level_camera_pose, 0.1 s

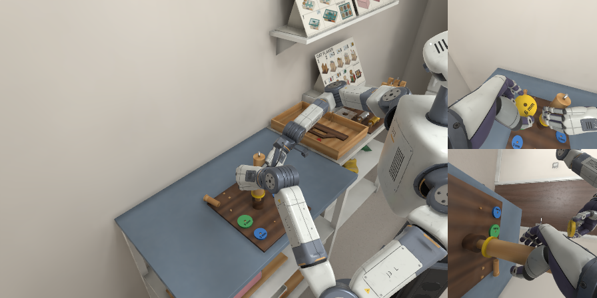R 99 826 873, -72 69 7, -9 1 -100, 60, tips 15 9 125, 21 84 126, 4 83 126, -13 82 122, -28 84 109. L 57 688 737, 17 74 65, 97 0 -26, 34, tips 16 -12 124, 15 -79 125, 6 -44 66, -10 -42 59, -22 -40 54. Base. Camera 1009, -3 61 79, 100 5 0
R525706468428569507491501400060t500500500i500500500m500500500r500500500l500500500 L514672434517574565597500474034t500500500i500500500m500500500r500500500l500500500 B500500500

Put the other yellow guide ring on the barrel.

R526706468428569507491501400059m500501500r500502500l500501500 L514672434517574565597500474020t501494500i500506499
